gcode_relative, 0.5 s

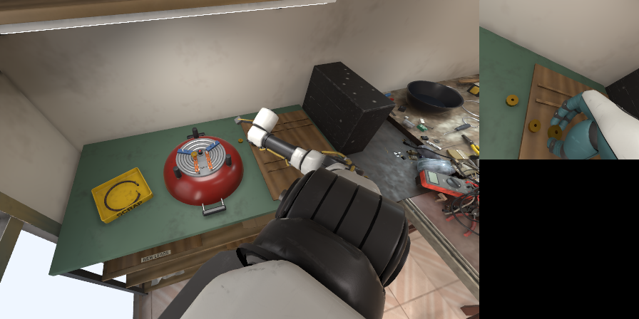R 381 -635 76, 0 -1 -100, 53 -85 1, 17, tips 16 30 125, 24 61 125, 7 63 125, -10 43 55, -22 42 51. Base. Head -51 51. Camera 38 -66 732, 40 -49 -78, -78 -63 0

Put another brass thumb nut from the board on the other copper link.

G91 G1 X11.5 Y32.0 Z28.3 A0.0 B-0.1 C20.6 S2.1
